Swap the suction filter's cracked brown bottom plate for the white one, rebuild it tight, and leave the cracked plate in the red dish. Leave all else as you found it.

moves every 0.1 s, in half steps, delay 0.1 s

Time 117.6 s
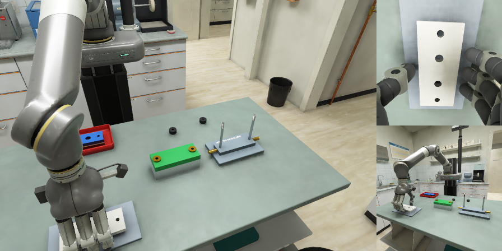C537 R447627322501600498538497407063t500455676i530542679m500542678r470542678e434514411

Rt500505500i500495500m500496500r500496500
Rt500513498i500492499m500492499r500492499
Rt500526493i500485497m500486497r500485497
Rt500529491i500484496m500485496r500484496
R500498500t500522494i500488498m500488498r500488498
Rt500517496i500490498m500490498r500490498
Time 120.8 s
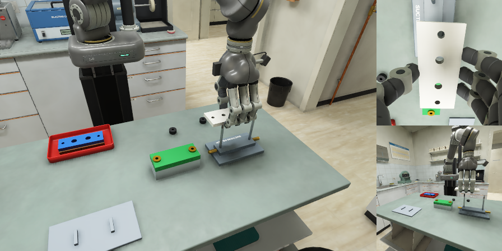C537 R534593391501600497537497407054t500460676i530537678m500538678r470538678e469487457

R526518520
R511524509
R503518502
R500510500
hold
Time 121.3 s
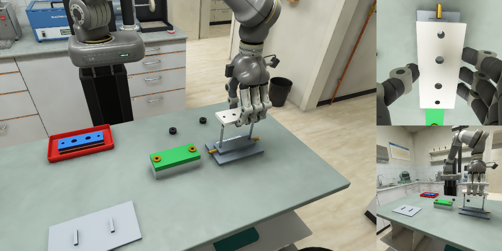C537 R542597396501600497538497407054t500460676i530537678m500538678r470538678e473490459

hold
hold
R497504501
R497510501503500499500
R498512499
R500510500
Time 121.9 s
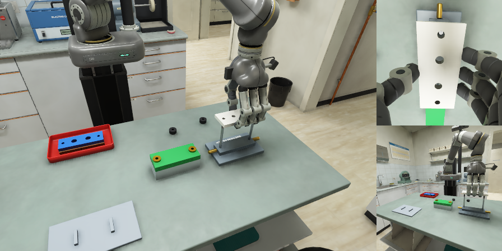C537 R541599396501600498537498407054t500460676i530537678m500538678r470538678e473490458

R501512503
R499516502
R500516500
R500512500
R500508500
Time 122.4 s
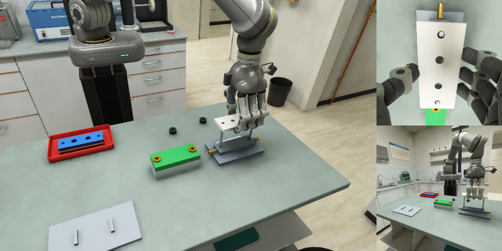C537 R541603396501600498538498407054t500460676i530537678m500538678r470538678e474492457

R498506499
R498504499
R500504500
R500504500
R500504500
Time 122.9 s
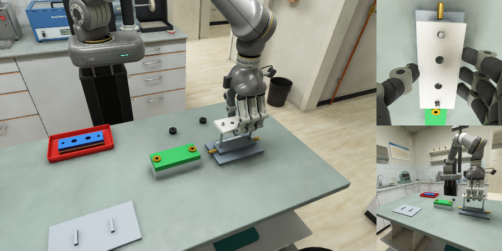C537 R541605396502600498537498407054t500460676i530537678m500538678r470538678e474493457

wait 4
R501502498
hold
R500502500
R499500502
R498498503
hold
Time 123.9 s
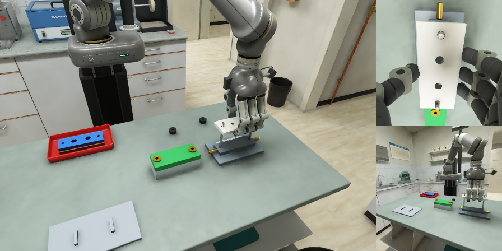C537 R541605396502600498538498407054t500460676i530537678m500538678r470538678e474493457

hold
R498500499
hold
R498498499
R499498497
hold
R500502500
hold
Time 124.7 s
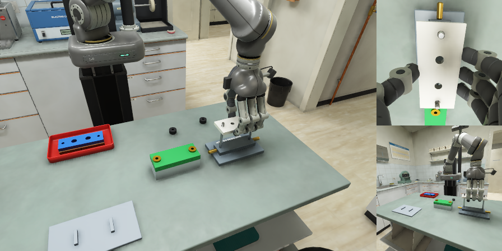C537 R541605396502600498538498407054t500460676i530537678m500538678r470538678e474493457

hold
hold
R499512502
R499528502
R500542500
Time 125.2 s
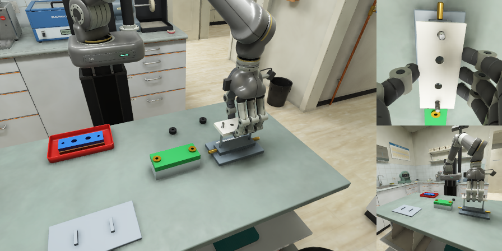C537 R541608396502600498538498407054t500460676i530537678m500538678r470538678e474493456

R500550500
R498554499
R498550499
R500538500
R500526500
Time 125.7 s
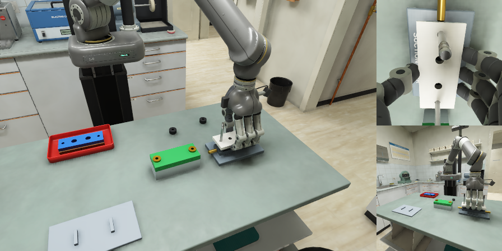C537 R541621396501600499538498407054t500460676i530537678m500538678r470538678e478499454

R500518500
R499512502t500508498i500496499m500496499r500496499
Rt500503500i500498500m500499500r500498500
Rt500499500i500501500m500501500r500501500
Rt500498500i500502500m500502500r500502500
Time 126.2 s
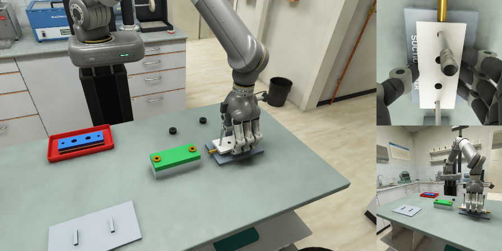C537 R541625396502600498537498407056t500459676i530538678m500539678r470539678e479502453

Rt500497500i500503500m500503500r500504500
Rt500496500i500504500m500505500r500504500
Rt500492500i500508500m500507500r500507500
Rt500494500
hold
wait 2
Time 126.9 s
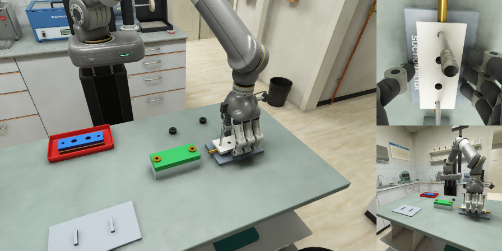C537 R541625396502600498538498407071t500452676i530547678m500546678r470546678e479502453

hold
R498498499
hold
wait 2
R500486500
R500470500
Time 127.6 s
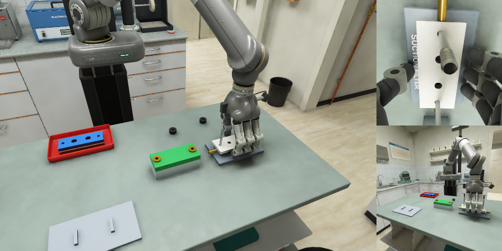C537 R541625396501600498538498407071t500451676i530547678m500546678r470546678e479502453

R500446500
R499426502
R500408500
R498404499
R491418499
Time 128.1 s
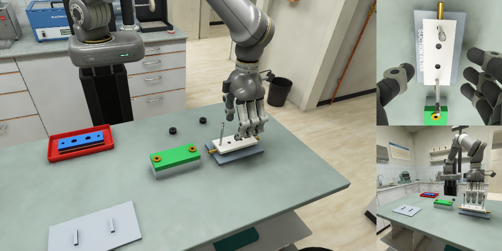C537 R541605396502600498537497407072t500451676i530547678m500546678r470547678e474494456

R480438502t500504500i500496500m500496500r500496500
R460462502t500505500i500495500m500495500r500495500
R439478502t500505500r500495500
R416492502i500498500m500499500r500498500
R401498503499502502500t500510498i500495499m500495499r500495499
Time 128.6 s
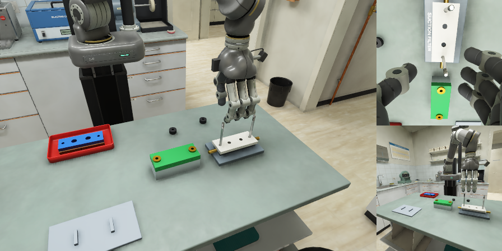C537 R530593397502600498538497407063t500455676i530543678m500542678r470542678e466483460

R395500506t500504500i500498500m500498500r500498500
R395500506t500499500m500499500r500499500
R396504504t500496500e454466515
R397510502t500497500r500501500
R398514505
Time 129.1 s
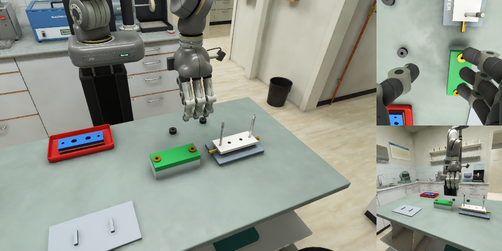C537 R501594398502600497537497407059t500458676i530541678m500540678r470540678e451470464

R398518505502502501500
R399522503
R399524503
R399522503
R398522505
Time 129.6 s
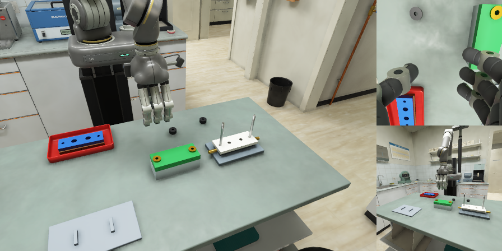C537 R473600399502600498536497407060t500457676i530541678m500540678r470541678e439464466

R399524503
R399524503499500502500
R400522504
R399522506
R398524505
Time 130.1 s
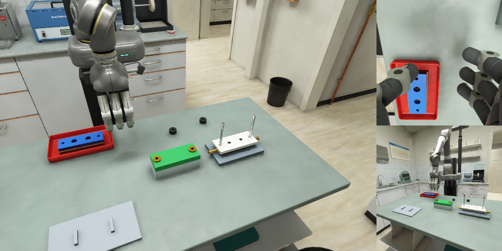C537 R445606400502600497536497407060t500457676i530541678m500540678r470541678e429462465

R400524504
R413520503
R426516503499502502500
R446512501
R464508502
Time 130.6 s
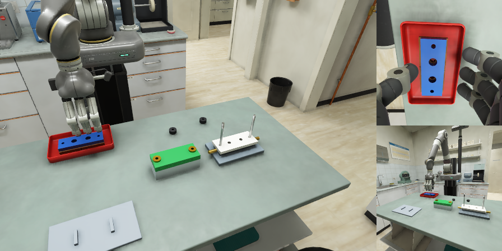C537 R420612401501600497535497407060t500457676i530541678m500540678r470541678e421462461

R476506502
R486504501
hold
R498500499
hold
hold
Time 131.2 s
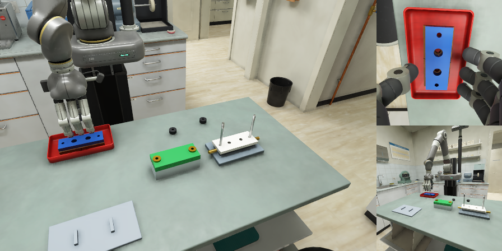C537 R416613402501600497535497406060t500457676i530541678m500540678r470541678e419462459

R495510497
R489524496
R487544495
R487554495
R492548498
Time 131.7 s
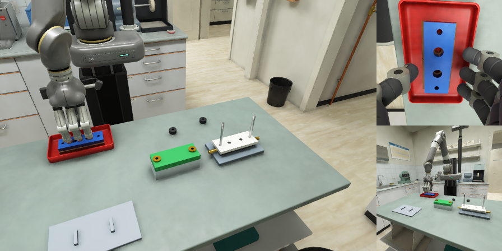C537 R413620401501600497535497407060t500457676i530541678m500540678r470541678e419465454

R498536499t500504500i500495500m500496500r500496500
R502524501t500505500m500495500r500495500
R501516503i500494500r500495500
Rt500505500i500494500m500495500r500495500
Rt500505500m500495500r500495500
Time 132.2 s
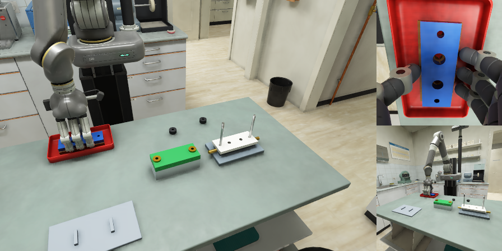C537 R413628400501600497535497406052t500461676i530536678m500536678r470537678e418469445

R500500500t500505500
Rt500506499i500496499
Rt500515496i500491497m500494498r500493498
Rt500522493i500488496m500490497r500490497
R500498500t500518495i500490498m500491498r500491498
R500486500t500518495i500489498m500491498r500490498
R504472500i500490498r500491498
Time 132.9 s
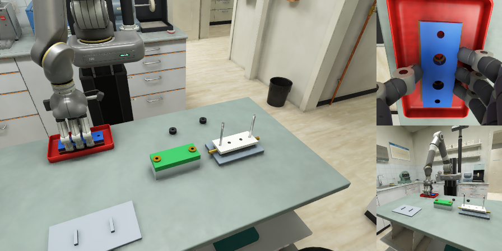C537 R413628400501600497535497407044t500465675i530532678m500533677r470533678e418469445

R516458500t500517496
R533452499t500516496m500492499
R559456497
R581466496i500491498r500492498
R594470497e543494530
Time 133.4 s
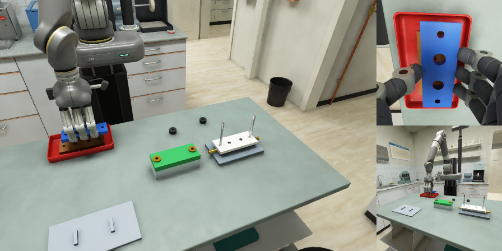C537 R420617400501600497535497406045t500465675i530532678m500533678r470533678e422464455

R600470496500498500500t500515496m500493498e542496527
R603470498
R601470497t500514496
R601470497501500498500
R601470497
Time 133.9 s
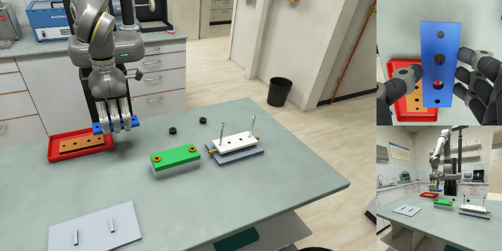C537 R448609399501600497536497407045t500465675i530532678m500533678r470533678e432463462

R601470497
R601470497500498500500
R601470497
R601470497
R601470497
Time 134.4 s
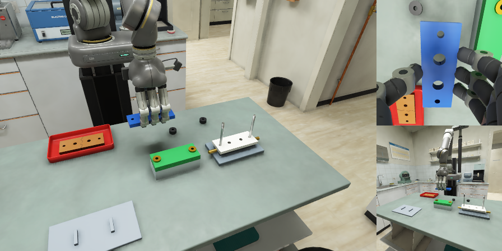C537 R476600398500600497537497407045t500464675i530532678m500533678r470533678e441465465

R603472498
R603478498
R604482496
R604488496499498497500
R606494497
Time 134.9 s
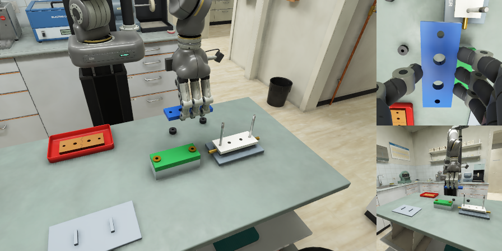C537 R505594397500600497537498407045t500465675i530532678m500533678r470533678e453471464

R604498496e560546493
R604500496
R592500498
R575502498
R549510496
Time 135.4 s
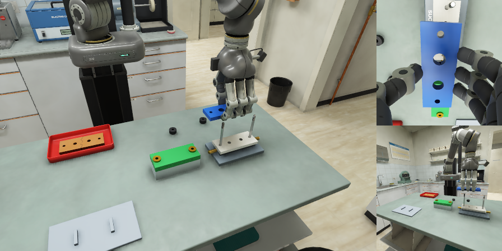C537 R534593397501600498537498407045t500465675i530532678m500533678r470533678e468484462

R527516497
R512516500
R502512501
R497506501
R498502499
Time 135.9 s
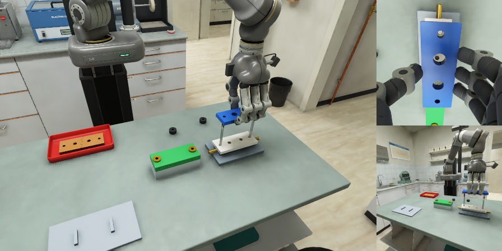C537 R542597396501600497537497407045t500465675i530532678m500533678r470533678e473490460

hold
hold
R497504501
R497508501
R500510500
R500512500
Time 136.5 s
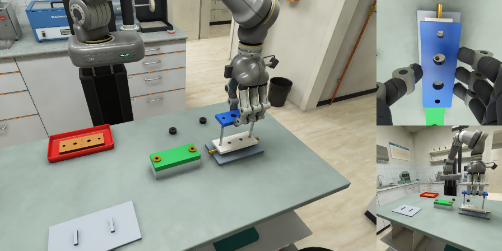C537 R541598396502600497537497407045t500465675i530532678m500533678r470533678e473490460

R500514500
R500516500
R500514500
R500512500
R500508500
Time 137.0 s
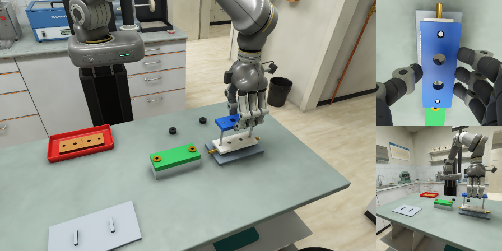C537 R541602396501600497537497407045t500465675i530532678m500533678r470533678e474491459

R499506502
R499504502
R500504500
R500504500
R498504499
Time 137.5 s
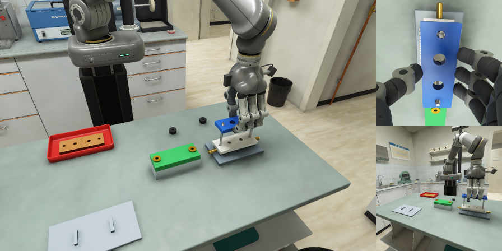C537 R541604396502600497537497407045t500465675i530532678m500533678r470533678e475492459

hold
hold
hold
R500510500
R500524500
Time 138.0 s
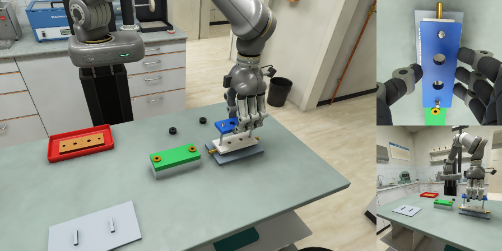C537 R541605396502600497537497407045t500465675i530532678m500533678r470533678e475492459

R498538499
R498546499
R497548501499500502500
R497546501
R498534499
